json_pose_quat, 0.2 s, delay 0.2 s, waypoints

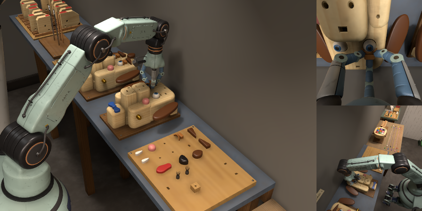R 526 267 105, -8 -2 -100, 38 93 -5, 17, tips 0 -19 146, 18 10 146, -8 5 146. Base. Camera -16 -933 957, 35 73 -59, 91 -42 2
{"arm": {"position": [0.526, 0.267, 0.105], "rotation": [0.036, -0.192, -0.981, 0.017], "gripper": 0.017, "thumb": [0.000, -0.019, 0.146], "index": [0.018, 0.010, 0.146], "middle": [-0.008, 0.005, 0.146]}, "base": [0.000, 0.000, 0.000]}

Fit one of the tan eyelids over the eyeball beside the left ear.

{"arm": {"position": [0.527, 0.266, 0.102], "gripper": 0.002, "thumb": [0.000, -0.018, 0.146], "index": [0.016, 0.009, 0.145], "middle": [-0.007, 0.005, 0.145]}}
